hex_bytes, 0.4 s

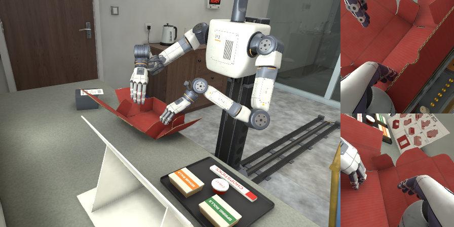R -104 440 1059, 0 100 -6, 1 -6 -100, 96, tips 15 -12 123, 21 106 124, 4 106 125, -13 107 122, -27 101 104. L 45 551 1023, -4 100 -2, 94 4 34, 96, tips 15 9 124, 21 -104 125, 4 -101 126, -12 -104 122, -28 -103 103. Base. Camera 1366, 3 44 90, 100 -6 0

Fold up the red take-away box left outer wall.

6948F364F71E7A0B5A0008008008008008008008008008008008008008008008008008008008008008000008087E58068008008007FC7DE7F5800800800800800800800800800
